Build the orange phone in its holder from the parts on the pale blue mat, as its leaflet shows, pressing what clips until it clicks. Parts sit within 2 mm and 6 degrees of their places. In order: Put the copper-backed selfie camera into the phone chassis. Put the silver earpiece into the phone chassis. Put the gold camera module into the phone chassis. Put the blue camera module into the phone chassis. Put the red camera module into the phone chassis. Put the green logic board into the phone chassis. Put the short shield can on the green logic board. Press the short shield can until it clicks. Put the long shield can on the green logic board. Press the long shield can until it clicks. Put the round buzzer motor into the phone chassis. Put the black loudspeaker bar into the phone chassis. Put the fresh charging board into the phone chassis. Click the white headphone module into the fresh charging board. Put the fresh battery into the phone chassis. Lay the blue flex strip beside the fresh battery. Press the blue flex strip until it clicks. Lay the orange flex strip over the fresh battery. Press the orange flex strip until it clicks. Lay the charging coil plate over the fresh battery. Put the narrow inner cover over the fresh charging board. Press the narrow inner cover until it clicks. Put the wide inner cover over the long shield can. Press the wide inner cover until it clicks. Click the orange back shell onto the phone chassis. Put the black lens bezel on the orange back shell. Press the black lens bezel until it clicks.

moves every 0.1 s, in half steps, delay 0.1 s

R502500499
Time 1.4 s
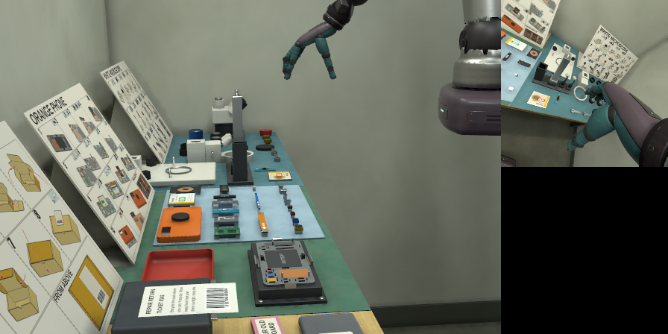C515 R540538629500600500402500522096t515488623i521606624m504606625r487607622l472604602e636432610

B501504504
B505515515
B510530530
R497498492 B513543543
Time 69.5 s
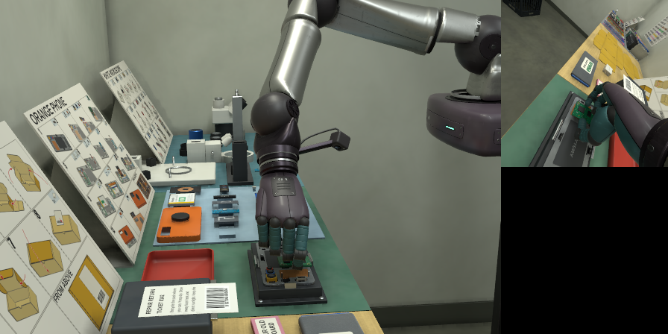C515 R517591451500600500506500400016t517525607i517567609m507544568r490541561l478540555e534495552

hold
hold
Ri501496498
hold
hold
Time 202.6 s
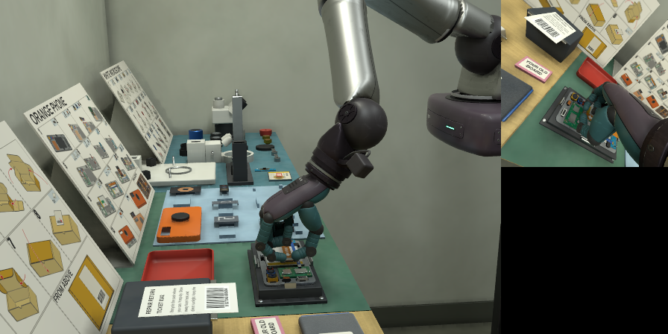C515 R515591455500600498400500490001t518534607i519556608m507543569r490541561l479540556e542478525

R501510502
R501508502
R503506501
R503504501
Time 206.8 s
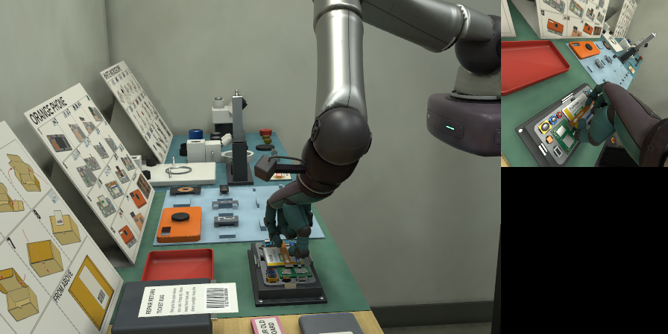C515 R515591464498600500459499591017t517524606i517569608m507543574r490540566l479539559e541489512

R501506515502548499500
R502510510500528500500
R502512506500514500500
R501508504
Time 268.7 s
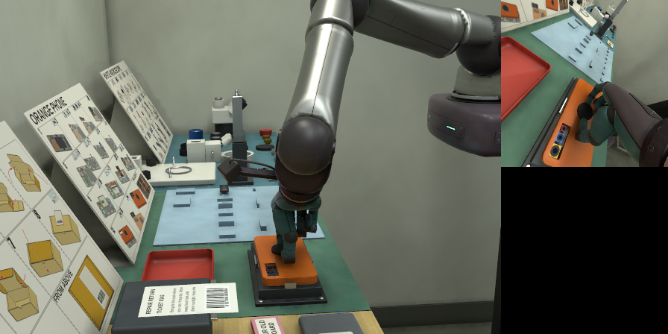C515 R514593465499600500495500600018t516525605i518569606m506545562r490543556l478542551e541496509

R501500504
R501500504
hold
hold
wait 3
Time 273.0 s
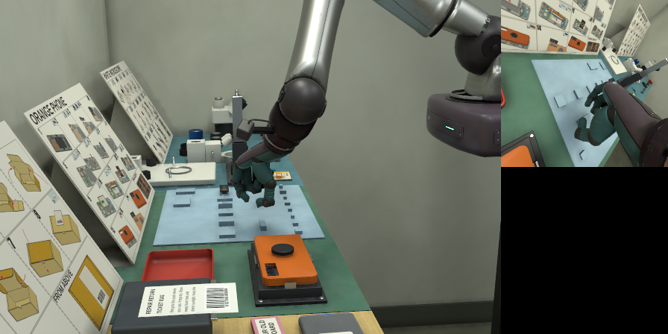C515 R502586509500600500436500577014t517526606i517567608m506543574r490540566l478539559e544471547

R464498650500440500500e552466617
R464498650500440500500e558472611
R463498648500440500500e560480604
R461498649498440501500e559488598
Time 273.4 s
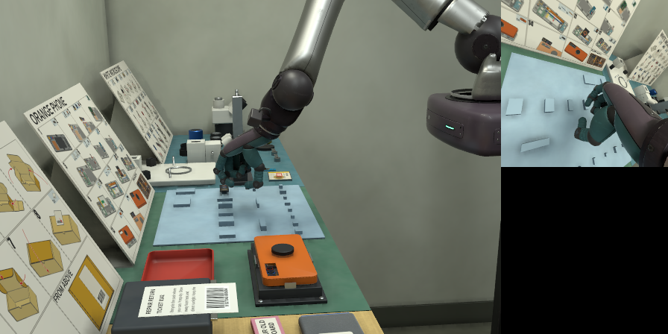C515 R495586536500600501412500548014t517526606i517567608m506543575r490540566l478539559e553464568

R460498647499442503500e554498589
R464502635499446503500e543508576
R469510618501454502500e527520562
R476520592500464500500e513530553
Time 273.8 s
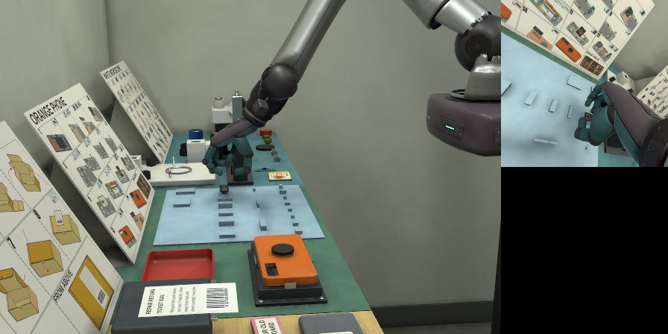C515 R488586564500600500401500510014t517526606i517567608m506543575r490540566l478539559e563462583

R482526568500472500500e505536547
R490530542498484501500e500538540
R495528521499492503500e497536533
R498524507e496530523
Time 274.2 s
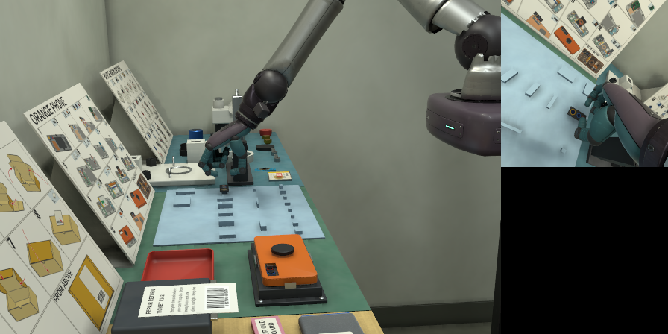C515 R485590575501600500400501495014t517526606i517567608m506543575r490540566l478539559e564468591

R500516500e497520514
Re498512507
hold
hold
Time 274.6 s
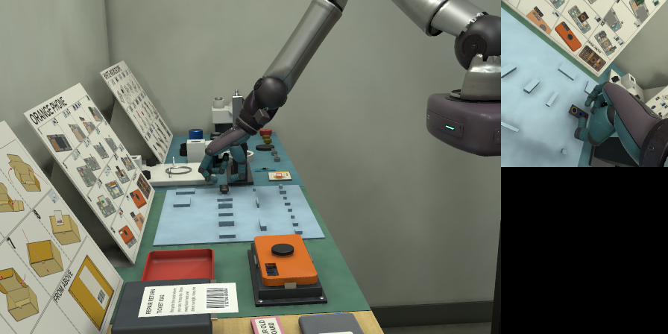C515 R485594576500600500400500494014t517526606i517567608m506543575r490540566l478539559e564472595

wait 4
R501500497
hold
hold
R501498497
hold
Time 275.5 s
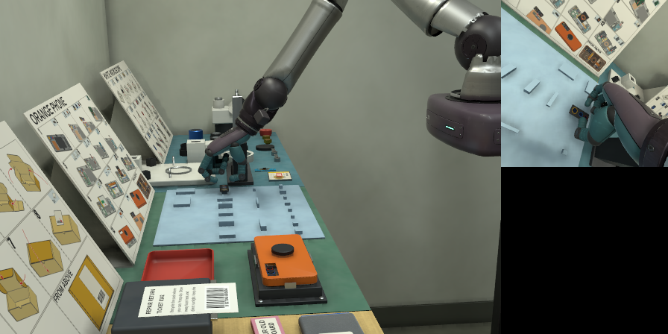C515 R485594576500600500400500494014t517526606i517567608m506543575r490540566l478539560e564472595

hold
R502502499
R502506499
R502510499
R502512499
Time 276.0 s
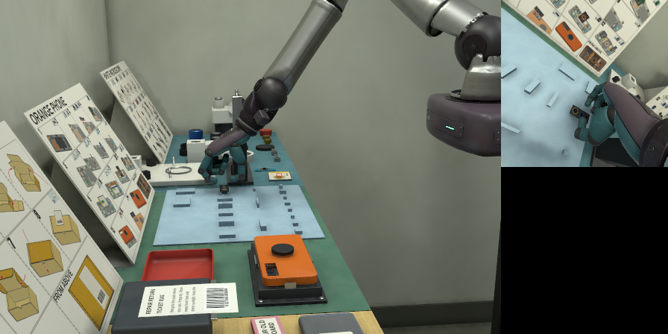C515 R485595576500600500400500494014t517526606i517567608m506543575r490540566l478539560e564473595

R502514499
R502514499
R502510499
R502506499
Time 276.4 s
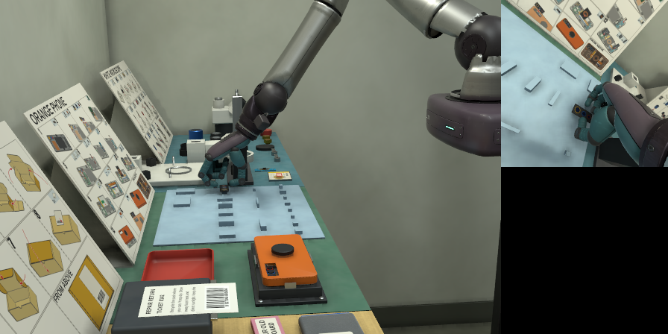C515 R485597575500600500400500494014t517526606i517567608m506543575r490540566l478539560e563475596

hold
hold
hold
Rt500505500i500495500
hold
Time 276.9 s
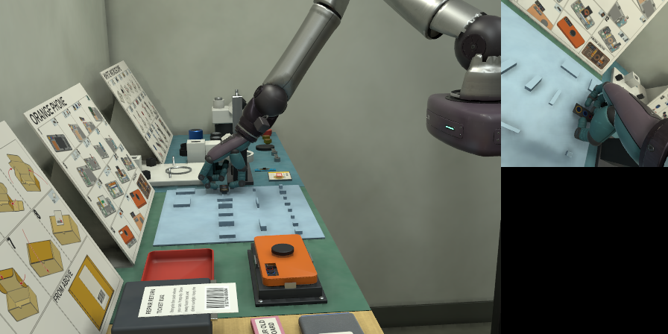C515 R485598575500600500400500494014t517526606i517567608m506543575r490540566l478539559e563476597

Ri500495500
Rt500502500i501495500
Rt500498500i500499499
Rt500499499i500498498m500500498r500500498l501500499
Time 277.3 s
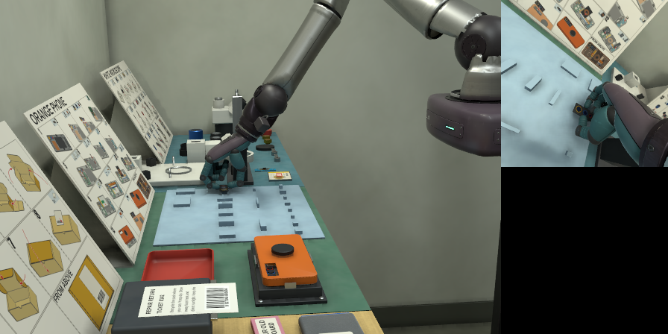C515 R485598575500600500400500494008t517530607i518562608m506543575r490540566l478539560e563476597

R502500499t500501499i500497499m500500497r500500497l501500498
Rm500500497l500500497
Rm500500497r500500497
R502498499r500501498
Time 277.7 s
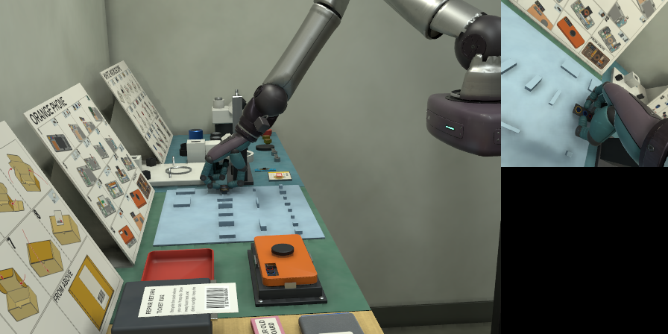C515 R485598575500600500400500494008t517529606i518561608m507543572r490540564l479539558e563476597

R502494499m500500498l500501499
R502486499
R502476499
R502464499
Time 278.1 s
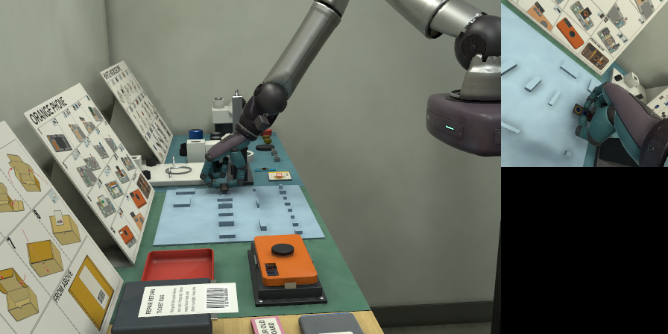C515 R485597576500600500400500494008t517530607i518562609m507543569r490541562l478540556e563475597

R502454495
R506448483
R512448468
R517456443
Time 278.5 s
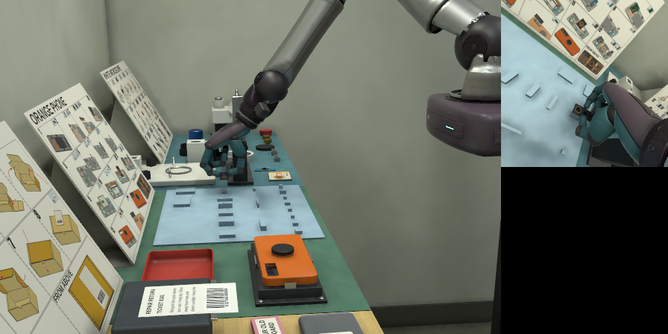C515 R485589574499600500400499494008t517530607i518562609m507543569r490541562l478540556e564468592

R523464419499498498500e502462459
R532478390i501497498e497474463
R540486370e489484464
R545494356e478492459
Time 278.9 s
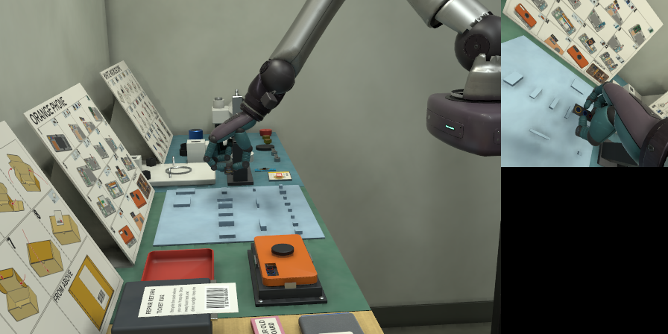C515 R489583559500600500400500493008t517530607i518561608m507543569r490541562l478540556e565461585

R545496349e469498452
R545498345e461502442
R547500344e458506432
R545500345e455508425
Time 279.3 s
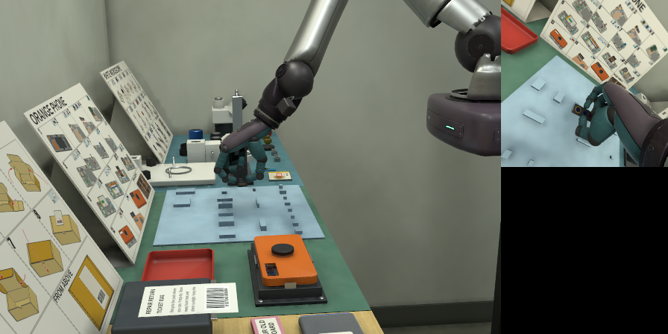C515 R497583532500600500400500493008t518530607i518561608m507543569r490541562l478540556e561460577

R543500346e454514417
R539498345e456518410
R534498345500498500500e458522403
R527498343e458528398
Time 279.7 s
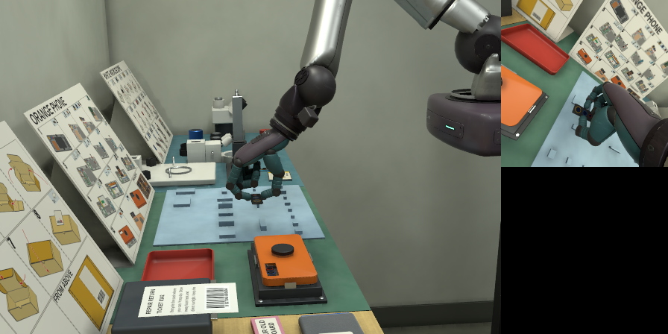C515 R504583504500600500400500493008t518530607i518561608m507543569r490541562l478540556e553462563

R522498340e463534394
R517500343e467540393
R514500346e473544393
R510502360e479544401
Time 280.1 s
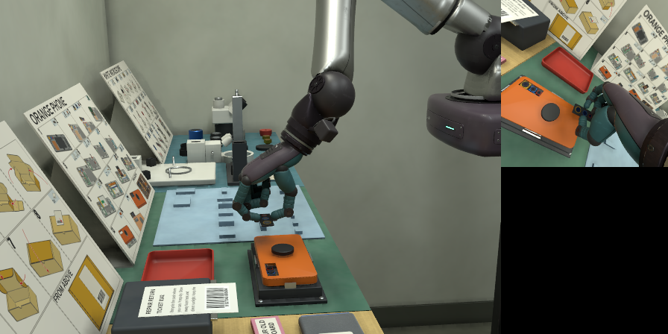C515 R507583476500600500400500493008t518530607i518561608m507543569r490541562l478540556e546468544

R508506378e485544412
R506508406e489540429
R504508430
R504508458
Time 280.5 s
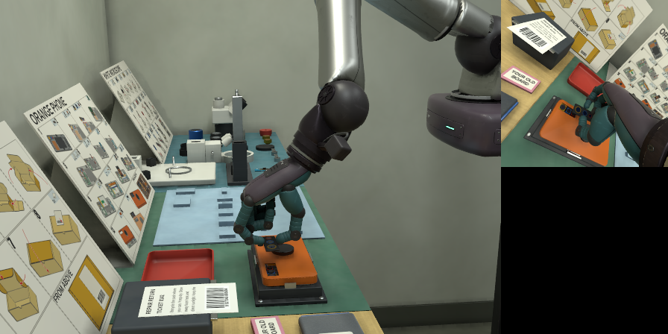C515 R508584454501600500400501492008t518530607i518561608m507543569r490541562l478540556e543475528

R502508478
hold
hold
hold
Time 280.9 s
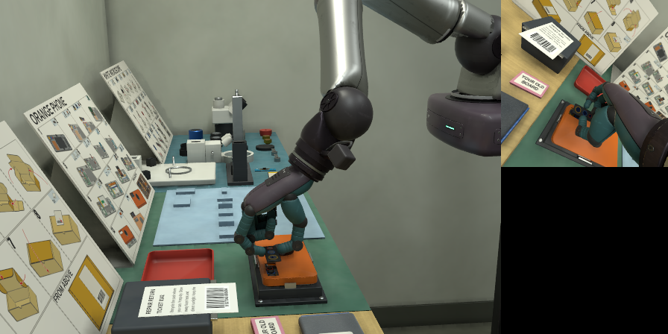C515 R508586450500600500400500492008t518530607i518561608m507543569r490541562l478540556e542478524

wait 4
R501498504
hold
hold
R501498504
hold
hold
R501502502
R503506501501502502500
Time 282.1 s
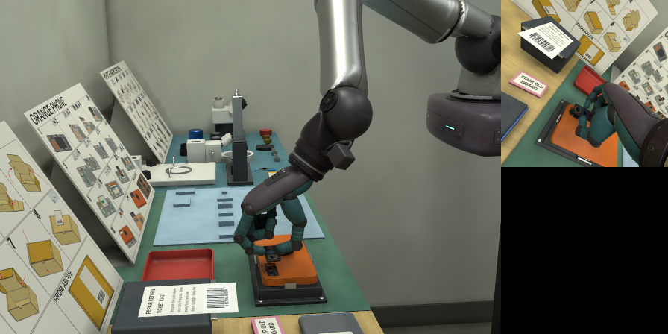C515 R508586450500600500400500492008t518530607i518561608m507543569r490541562l478540556e542478524

R503512501501504502500
R503516501500506504500
R501518504
R501516504499504503500
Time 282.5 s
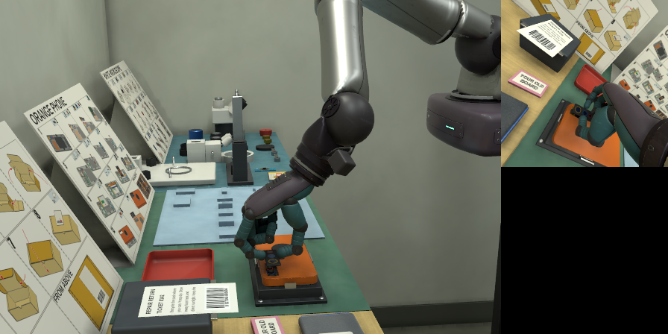C515 R508588450499600500400499494008t518530607i518561608m507543569r490541562l478540556e542479522

R503514501
R503510501
R503506501
R501504502
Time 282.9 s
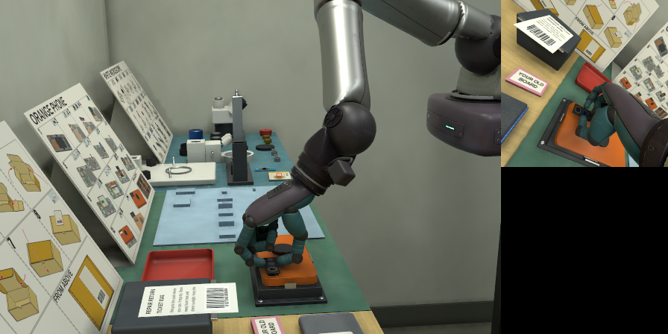C515 R508591450498600500400498496008t518530607i518561608m507543569r490541562l478540556e541481521

hold
hold
hold
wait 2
Ri500498499
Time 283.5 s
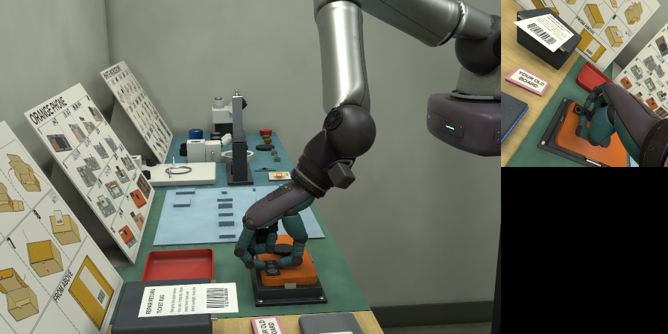C515 R508592450498600500400498496008t518530606i518562608m507543569r490541562l478540556e541482521

Rt500500501i500499500
Rt500498500i500502500
Rt500496501i500504500
hold
Rt500499500i500504500m500500502r500500502l500500501
Ri499502500m500500503l500500502
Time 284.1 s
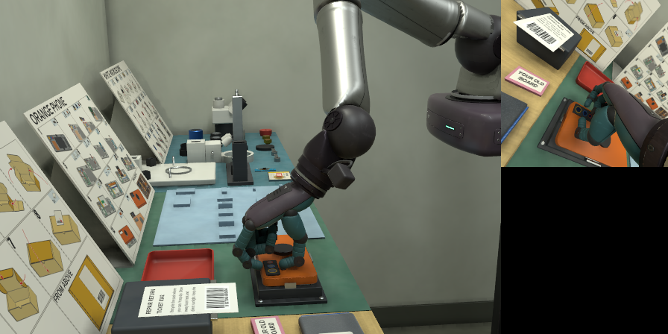C515 R508592450498600500400498496013t518526607i518565608m507543569r490541562l478540556e541482521

Rt500501499
R503496503m500500502r500500502
R503494503m500500502l500500501
R501490502
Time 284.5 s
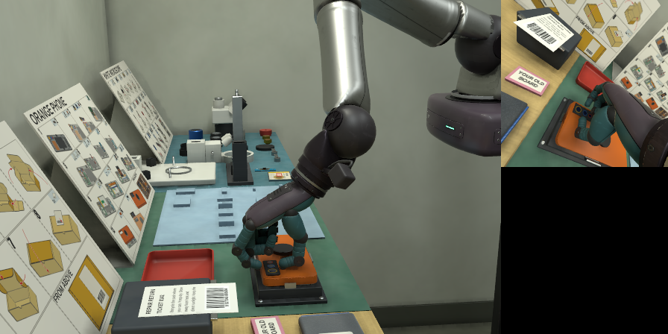C515 R508592450498600500400498496013t518527606i517567608m507543572r490541565l478540558e541482521

R501484502r500499501
R501482502l501499501
R503484501
R503488501
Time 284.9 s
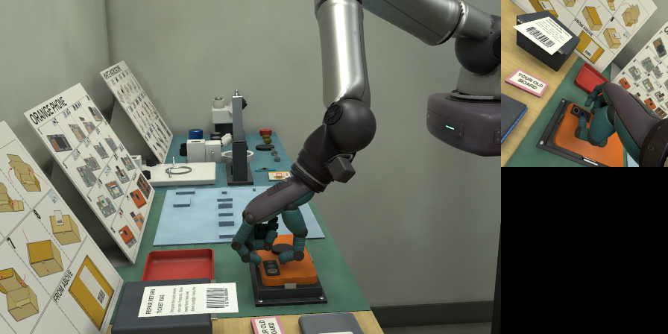C515 R508589450498600500400498496013t518527606i517567608m507543574r490540566l478540559e542480521

hold
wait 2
R501500502
R501502502500498500500
R499506503501496497500
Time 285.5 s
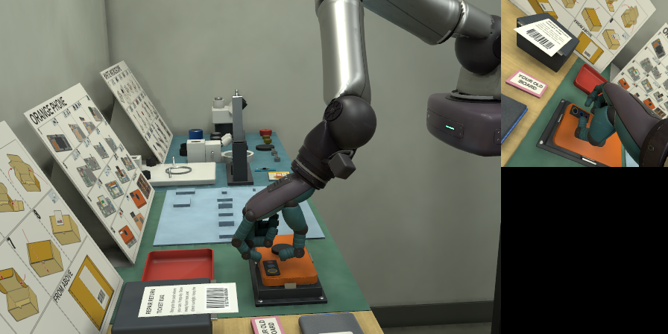C515 R508588450498600500400498496013t518527606i517567608m507543574r490540566l479539559e542479522

R500510504501494497500
R501512504
R501512504499496498500
R503508501
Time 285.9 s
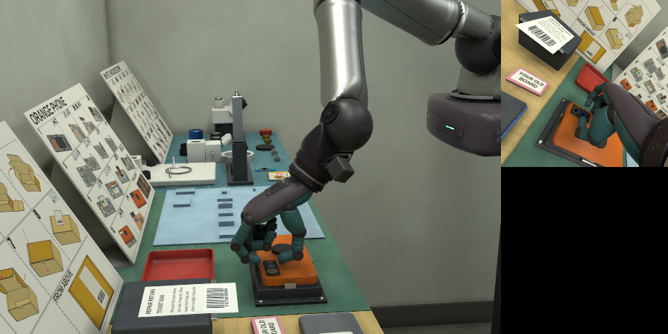C515 R508590451499600500400499494013t518527606i517567608m507543574r490540566l479539559e542480522

R501506502
hold
hold
hold
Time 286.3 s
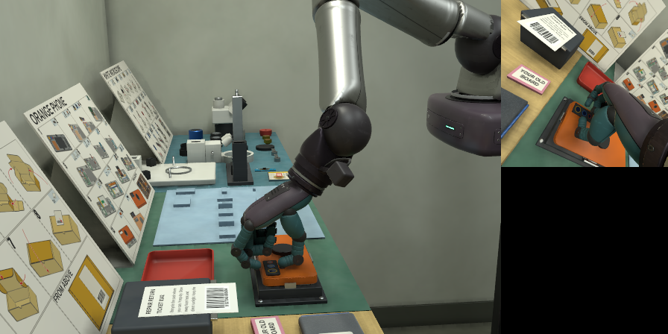C515 R508592451500600500400500492013t518527606i517567608m507543574r490540566l479539559e541481522

Rt500505500i501495500
hold
Ri501494500
Rt500499500i500498499
Rt500500499m500500499r500500498l500500499
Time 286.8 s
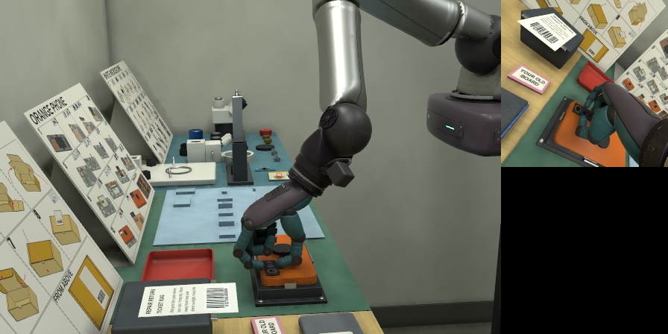C515 R508592451500600500400500492008t517530607i518562608m507543574r490540566l479539559e541481522

Rt500502499i500498499m500500497r500500497l500500498
Rt500502499i500498499
Rm500500497r500501498l500501498
Rr500501498
R501496502
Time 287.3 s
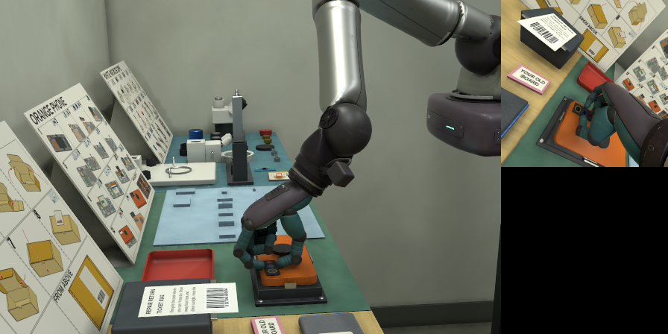C515 R508592451500600500400500492007t517530606i518562608m507543570r490541563l478540557e541481522

R501492502
R501486504
R501480504
R501476504
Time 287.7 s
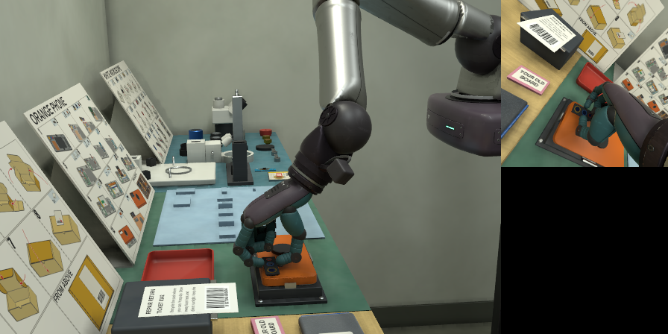C515 R508590451500600500400500492007t517530606i518562608m507543570r490541562l478540556e541481522

R503476503
R503480503
R503484503
R501490504
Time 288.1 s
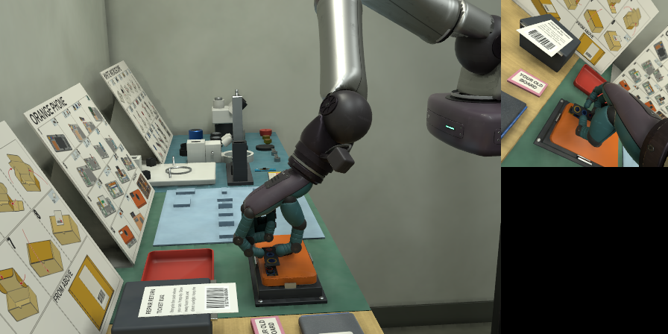C515 R508587451500600500400500492007t517530606i518562608m507543570r490541562l478540556e542478523

R501494504
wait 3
R503500501
R503504501501502502500
R503512501
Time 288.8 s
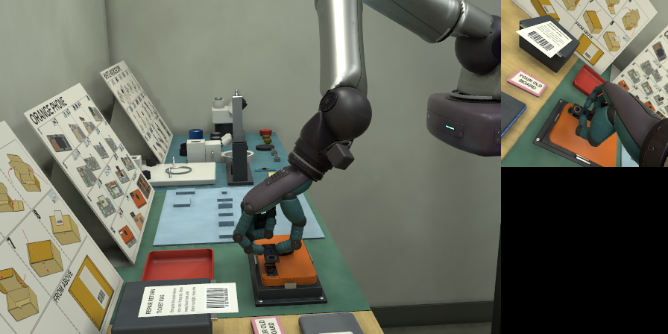C515 R508586451500600500400500492007t517530606i518562608m507543570r490541562l478540556e543477524

R503518501499504503500
R501520502499504503500
R501516502499504503500
R501512502
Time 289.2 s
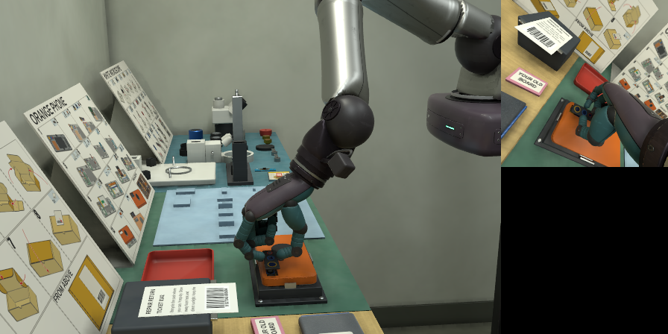C515 R508589451499600500400499494007t517530606i518562608m507543570r490541562l478540556e542479522

R503510501
R503508501
hold
hold
